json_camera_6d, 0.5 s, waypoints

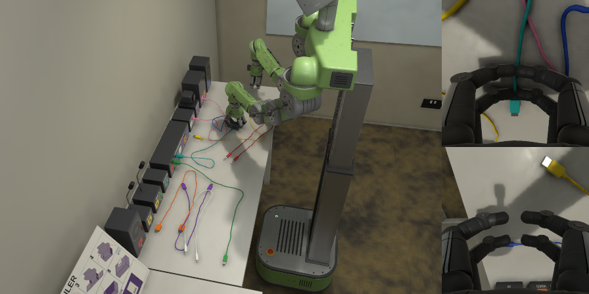R 204 -354 2257, 4 72 70, -23 68 -69, 14, tips 18 -15 130, 18 15 131, -18 15 131, -18 -15 131. L 77 -107 2120, 4 72 70, -86 -34 39, 0, tips 18 7 130, 18 -6 130, -18 -8 129, -18 8 129. Base. Camera 2249, -4 -72 -70
{"right": {"position": [0.204, -0.354, 2.257], "rotation": [0.973, 0.136, -0.189, -0.230, 0.685, -0.692], "gripper": 0.014, "thumb": [0.018, -0.015, 0.130], "index": [0.018, 0.015, 0.131], "middle": [-0.018, 0.015, 0.131], "ring": [-0.018, -0.015, 0.131]}, "left": {"position": [0.077, -0.107, 2.120], "rotation": [-0.513, 0.611, -0.603, -0.857, -0.336, 0.390], "gripper": 0.000, "thumb": [0.018, 0.007, 0.130], "index": [0.018, -0.006, 0.130], "middle": [-0.018, -0.008, 0.129], "ring": [-0.018, 0.008, 0.129]}, "base": [0.000, 0.000, 0.000]}

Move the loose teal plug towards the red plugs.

{"right": {"position": [0.204, -0.354, 2.257], "rotation": [0.973, 0.136, -0.189, -0.230, 0.685, -0.692], "gripper": 0.014, "thumb": [0.018, -0.015, 0.130], "index": [0.018, 0.015, 0.130], "middle": [-0.018, 0.015, 0.130], "ring": [-0.018, -0.015, 0.131]}, "left": {"position": [0.076, -0.117, 2.111], "rotation": [-0.514, 0.611, -0.602, -0.857, -0.336, 0.390], "gripper": 0.000, "thumb": [0.018, -0.009, 0.118], "index": [0.018, 0.019, 0.110], "middle": [-0.018, 0.016, 0.111], "ring": [-0.018, -0.015, 0.111]}, "base": [0.000, 0.000, 0.000]}
